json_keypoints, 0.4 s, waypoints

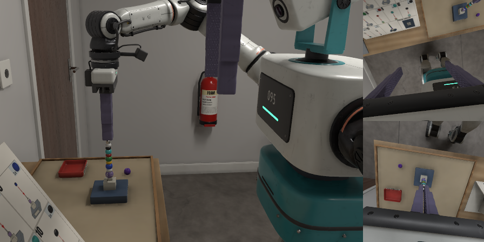R 498 -150 178, 1 0 -100, -7 100 0, 4. L 277 126 370, 0 0 -100, 0 -100 0, 128. Base. Camera 361 628 453, -5 -95 -29, -100 5 2
{"right": {"points": [496.7, -149.6, 297.9, 498.5, -162.0, 178.0, 496.8, -138.3, 177.9]}, "left": {"points": [277.5, 126.5, 490.4, 277.3, 52.3, 370.5, 277.4, 200.3, 370.3]}, "base": [0.0, 0.0, 0.000]}

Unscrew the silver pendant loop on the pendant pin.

{"right": {"points": [497.4, -149.5, 297.7, 502.0, -159.0, 177.7, 494.6, -140.4, 177.6]}, "left": {"points": [277.6, 126.0, 490.9, 277.5, 51.9, 371.0, 277.5, 199.9, 370.7]}, "base": [-0.5, 0.0, 0.000]}
